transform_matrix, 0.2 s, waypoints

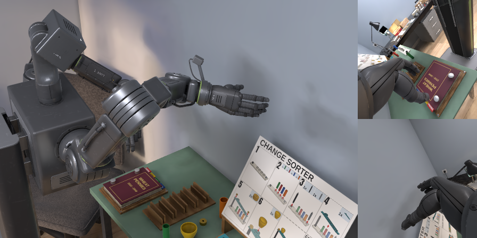R 509 -283 1395, 96 9 -27, 11 -99 5, 81, tips 13 -10 103, 18 89 104, 3 90 105, -11 90 102, -24 88 86. L 371 278 921, -1 0 -100, 22 98 0, 55, tips 13 -6 104, 20 -73 105, 5 -73 105, -9 -33 55, -18 -33 49. Base. Camera -261 -1368 2208, 38 74 -56, 89 -46 -2
right matrix: 0.267 0.105 0.958 0.509 0.075 -0.993 0.088 -0.283 0.961 0.048 -0.274 1.395; gripper: 0.081; thumb: 0.013 -0.010 0.103; index: 0.018 0.089 0.104; middle: 0.003 0.090 0.105; ring: -0.011 0.090 0.102; little: -0.024 0.088 0.086
left matrix: -0.975 0.220 -0.008 0.371 0.220 0.975 0.002 0.278 0.008 0.001 -1.000 0.921; gripper: 0.055; thumb: 0.013 -0.006 0.104; index: 0.020 -0.073 0.105; middle: 0.005 -0.073 0.105; ring: -0.009 -0.033 0.055; little: -0.018 -0.033 0.049
base: 0.000 0.000 0.000

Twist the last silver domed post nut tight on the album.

done
